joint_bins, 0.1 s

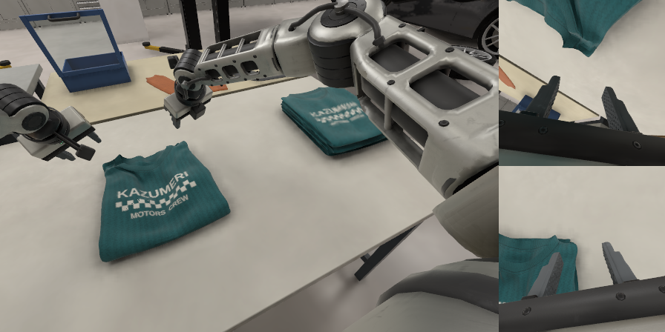R joints 98 15 -120 59 -92 42 29, 684 -113 927, 56 9 -83, 34 -93 13, 56. L joints 94 24 -112 67 74 -48 -104, 672 148 925, 57 -4 -82, -29 92 -25, 60. Torso joints 406. Base. Head -26 45. Camera 113 -36 1281, 64 -31 -71, -44 -90 0

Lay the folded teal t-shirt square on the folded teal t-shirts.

127 128 129 127 128 128 141 137 128 127 127 126 132 128 111 139 128 128 128 128 128 128
